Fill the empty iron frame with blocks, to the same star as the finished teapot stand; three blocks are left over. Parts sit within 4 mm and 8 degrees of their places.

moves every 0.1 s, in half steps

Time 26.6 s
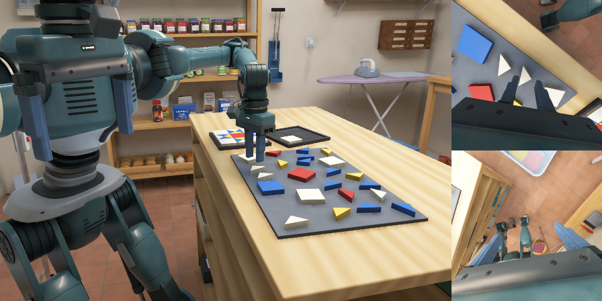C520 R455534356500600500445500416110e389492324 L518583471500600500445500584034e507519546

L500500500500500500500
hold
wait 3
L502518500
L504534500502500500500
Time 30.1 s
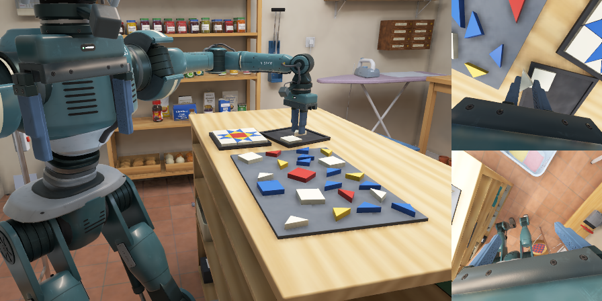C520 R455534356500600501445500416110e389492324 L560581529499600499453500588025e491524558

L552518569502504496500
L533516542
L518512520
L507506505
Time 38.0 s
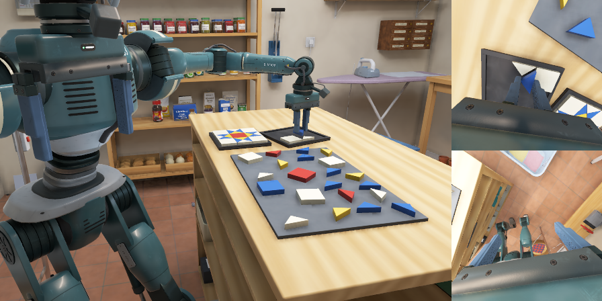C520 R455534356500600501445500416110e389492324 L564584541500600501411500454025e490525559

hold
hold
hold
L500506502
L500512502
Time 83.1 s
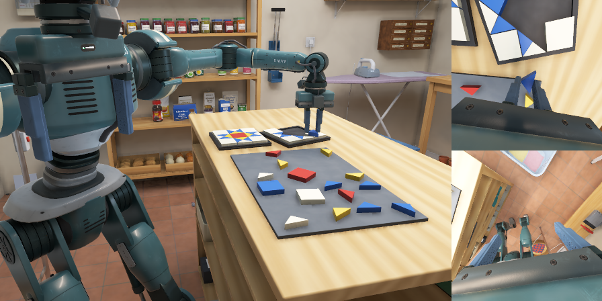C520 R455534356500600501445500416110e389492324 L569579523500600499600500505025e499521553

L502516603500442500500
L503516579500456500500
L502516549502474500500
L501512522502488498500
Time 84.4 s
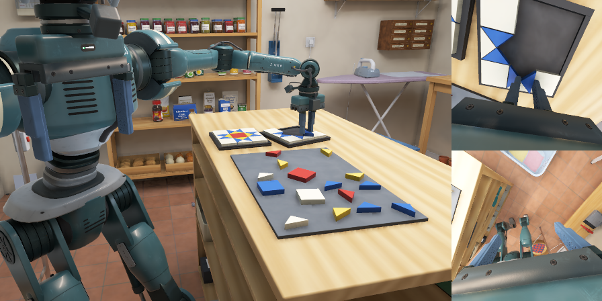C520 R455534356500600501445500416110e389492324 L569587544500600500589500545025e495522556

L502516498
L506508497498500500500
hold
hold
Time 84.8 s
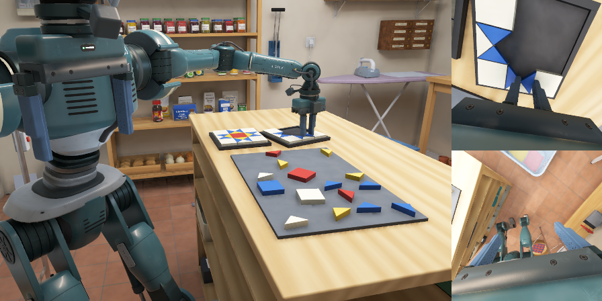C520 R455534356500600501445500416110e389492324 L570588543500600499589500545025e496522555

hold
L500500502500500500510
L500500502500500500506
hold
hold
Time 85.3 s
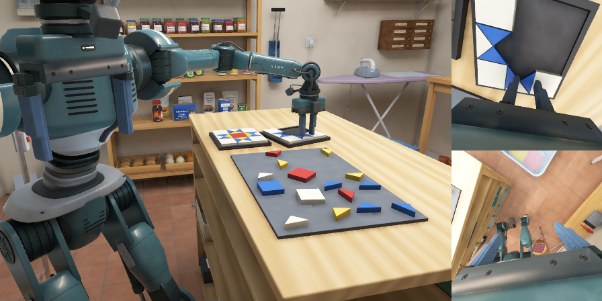C520 R455534356500600501445500416110e389492324 L570588544500600499589500545031e496522555

hold
L500490500
L500478498500500500503
L502468482500510500500
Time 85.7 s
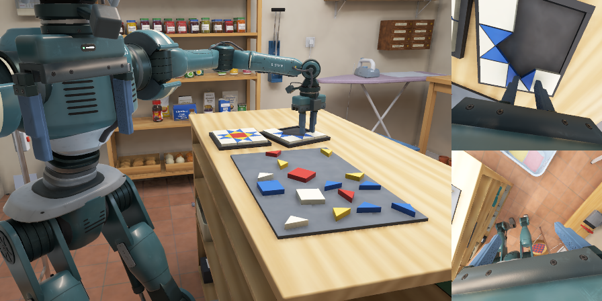C520 R455534356500600501445500416110e389492324 L570585543500600499590500545034e496522555

L504464462500524500500
L511466427500544500500
L514472399502562500500
L516478381502574500500e543490463
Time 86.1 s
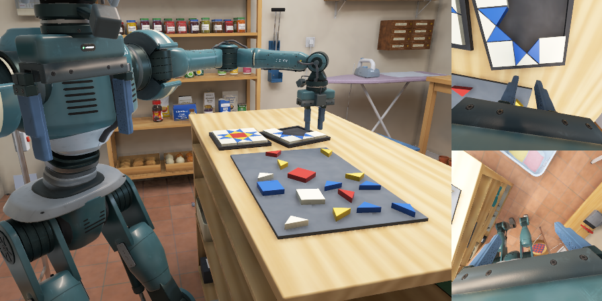C520 R455534356500600501445500416110e389492324 L572579527500600500599500510034e500521553

Re500496502 L516484379500576500500e547484457
L516490379500576500500
L518492383500574500500
L516498381500574502500
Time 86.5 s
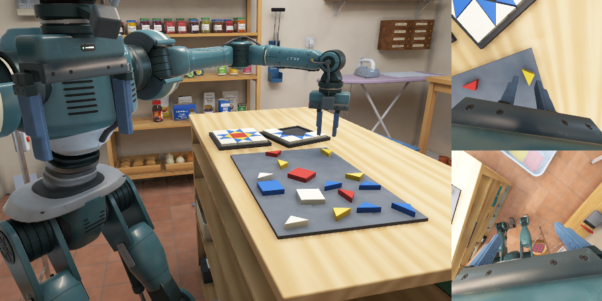C520 R455534356500600501445500416110e389491324 L575577505500600500593500463034e510518543

L516500381500574500500
L516502381500574500500
L516504381498574500500
L516508381498574500500
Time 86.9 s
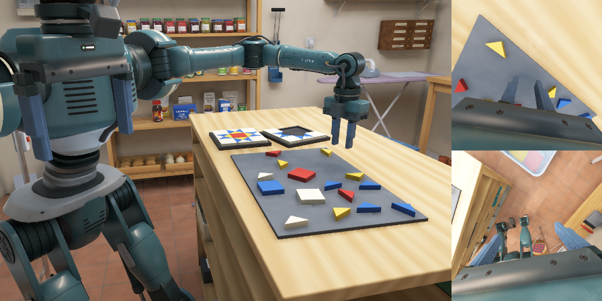C520 R455534356500600500445500416110e389491324 L578577479500600500560500420034e520517527

L516512383500574500500
L514516399500564498500
L512518417500552498500
L508516451500532498500
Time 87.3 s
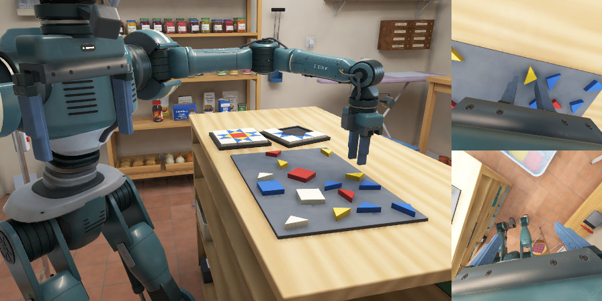C520 R455534356500600501445500416110e389491324 L581580458500600500518500402034e527519510

L503514476500516500500
hold
hold
L500500500
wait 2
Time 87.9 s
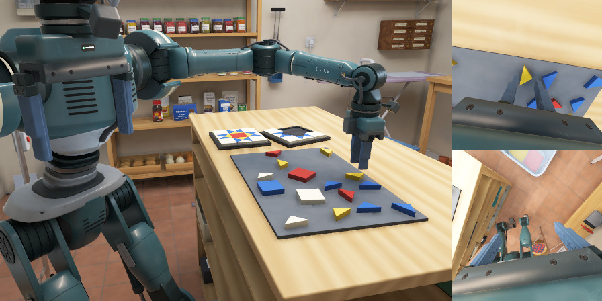C520 R455534356500600501445500416110e389491324 L582582455500600500511500401034e527520507

L500520500
L498536500498500502500
L498536500
L500522500
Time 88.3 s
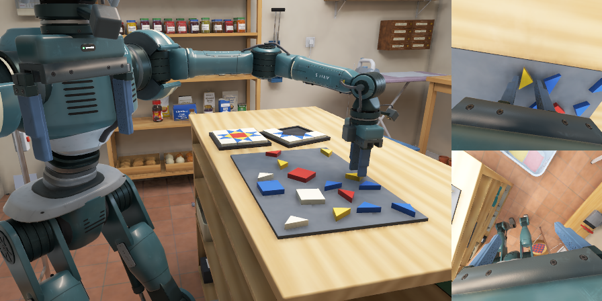C520 R455534356500600501445500416110e389491324 L581587455499600500511500401034e527522506

L500512498
hold
L500500500
L500498502500500500484
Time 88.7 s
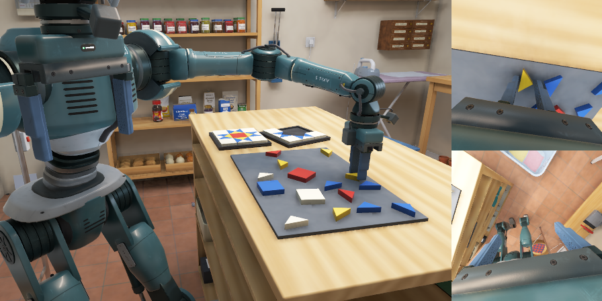C520 R455534356500600501445500416110e389491324 L581589455499600499511499401034e528523506

hold
hold
hold
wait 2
L500488500
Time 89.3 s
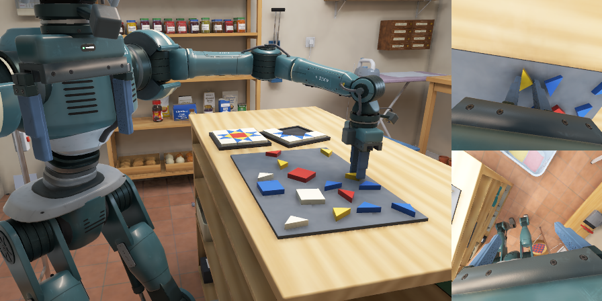C520 R455534356500600501445500416110e389491324 L581589455499600499511499401025e527523506

Re500500500 L500476504e500482504
L493466523500508500500
L484464550500518500500
L472470585500532500500
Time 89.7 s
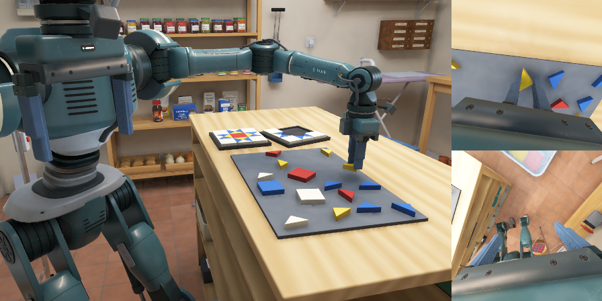C520 R455534356500600501445500416110e389491324 L580584458499600500507500400025e526519512

L465476613500540500500
L461484624500544500500
L461490626500546500500
L459496626502548502500
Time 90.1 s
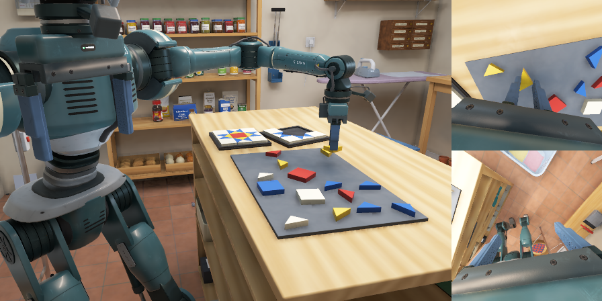C520 R455534356500600501445500416110e389491324 L572579484500600499474499404025e516519535

L459498626502546502500
L459500626500546500500
L461502626500546500500
L461504626502546500500
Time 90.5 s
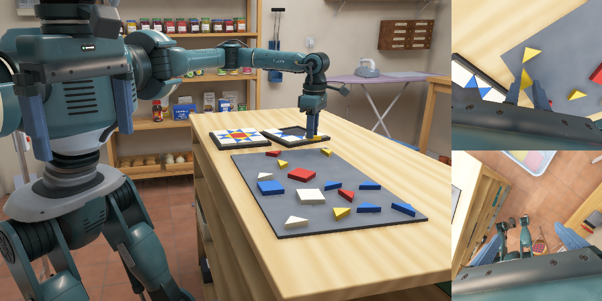C520 R455534356500600501445500416110e389491324 L565579508500600499447500415025e500521552

L461508624502548500500
L461510624500548500500
L461512622500544500500e427518536
L465516607502538500500
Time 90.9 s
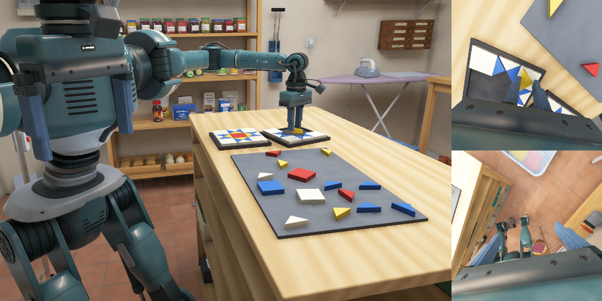C520 R455534356500600501445500416110e389491324 L557580534500600499421500438025e484524562

L474516582502530500500
L484514550502520502500
L493510523500510500500
L499506506500504500500
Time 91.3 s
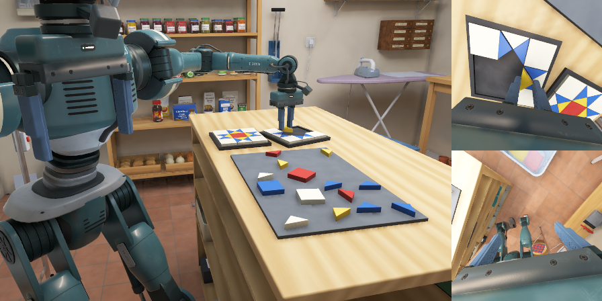C520 R455534356500600501445500416110e389491324 L552583549500600500411500454025e478525565

L500502502
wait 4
L500500498
hold
L500500498
hold
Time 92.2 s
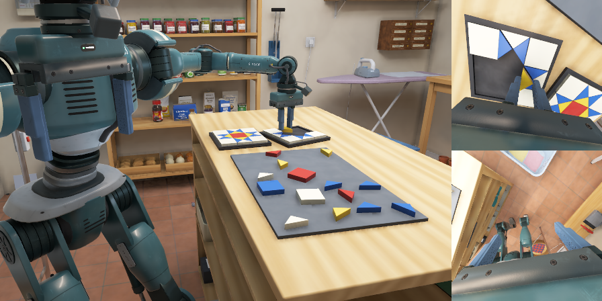C520 R455534356500600501445500416110e389491324 L552584549500600500411500455025e478525565

hold
hold
L502506500
L502512500
L500518500
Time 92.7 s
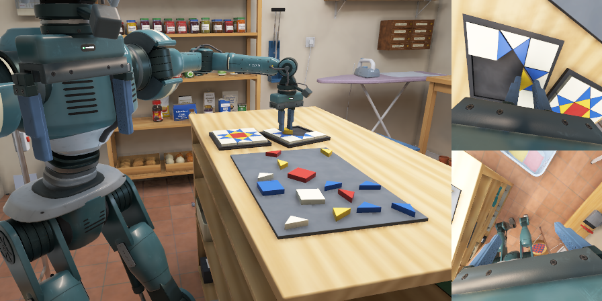C520 R455534356500600501445500416110e389491324 L552585549500600500411500455025e478525565

L500522500
L498516500
L494508497
hold
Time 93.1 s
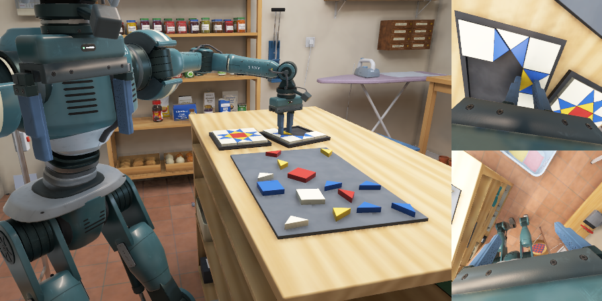C520 R455534356500600501445500416110e389491324 L551588549500600500411500455025e478525565

hold
hold
L500500500500500500510
L500500500500500500506
hold
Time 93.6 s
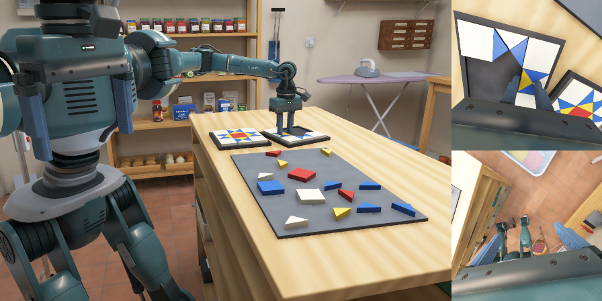C520 R455534356500600501445500416110e389491324 L551588549500600500411500455031e478525565

hold
L500498500
L500488500
L500478498500500500503
L498468486500502500500
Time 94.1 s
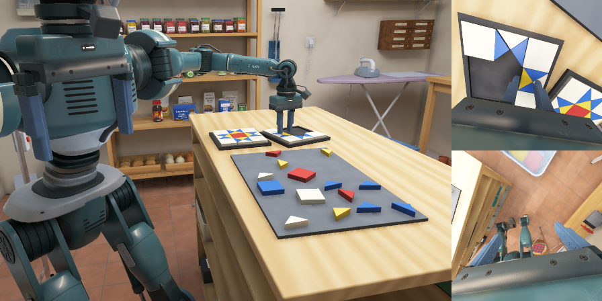C520 R455534356500600501445500416110e389491324 L551586549500600500411500455032e478525565

L494464467500506500500
L488466434500512500500
L483472405500516502500e515504494
L481478389500520502500
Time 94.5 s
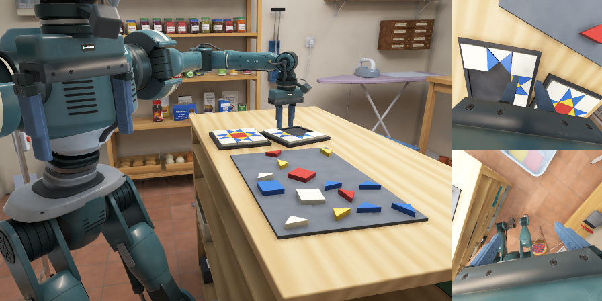C520 R455534356500600501445500416110e389491324 L549579536500600500408500462034e479525564

L481484389500520500500
L479492389500520500500
L479496387500520500500
L479500385498520500500
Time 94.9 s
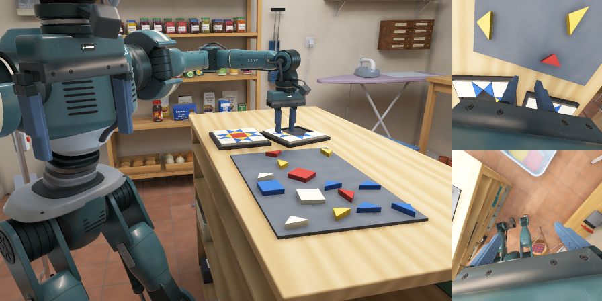C520 R455534356500600501445500416110e389491324 L545577516500600501403500474034e487523561

L479504387498520500500
L479508387498520500500
L480512393500520500500
L483516407500516502500
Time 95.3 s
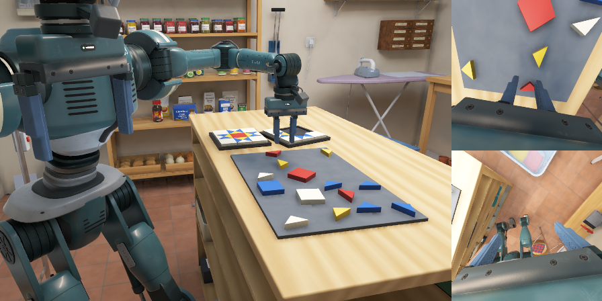C520 R455534356500600500445500416110e389491324 L541578492500600500401500488034e499521553

L486520428500512502500
Re502500500 L493518459498508500500e525492477
L498514482
hold
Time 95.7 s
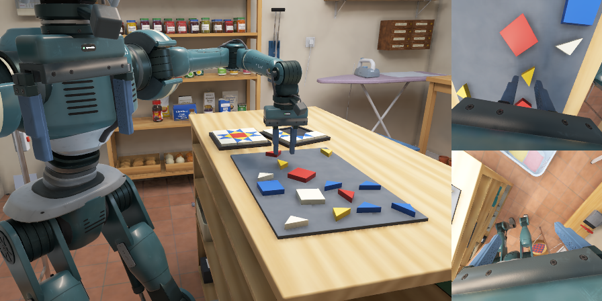C520 R455534356500600501445500416110e389491324 L539582479500600500400500496034e506520547

hold
hold
hold
hold
L500518502
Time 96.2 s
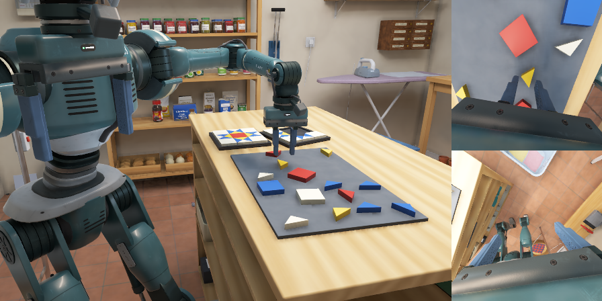C520 R455534356500600501445500416110e389491324 L539582479500600500400500496034e506520547

L500536502502500502500
L502536502
L502522500
L500510500
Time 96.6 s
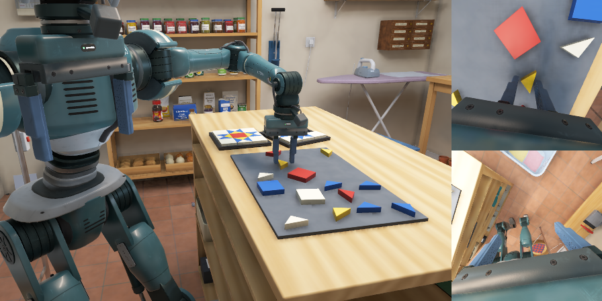C520 R455534356500600501445500416110e389491324 L539588479499600501400499496034e507521546

hold
hold
L500500500500500500484
hold
hold
